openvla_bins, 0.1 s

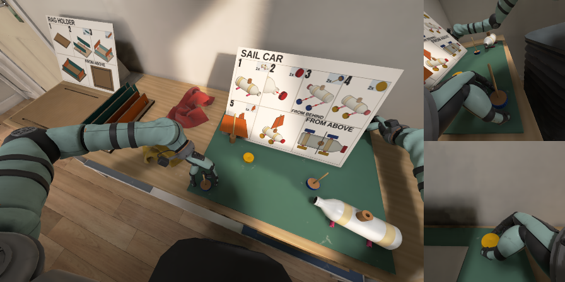R 544 -60 612, -50 3 87, 65 -64 40, 20, tips 13 16 104, 12 59 105, 5 37 58. L -22 137 509, 4 92 40, -100 4 2, 36, tips 12 -6 104, 12 -73 106, 5 -37 62. Base. Head 11 42. Camera 515, -5 -56 -82

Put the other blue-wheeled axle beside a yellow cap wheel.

128 126 123 128 128 128 15 128 128 128 128 128 128 128 128 127 128 128 128 128 128 128 94 128 128 128 128 129 129 128 128 128 128 128 128 128 128
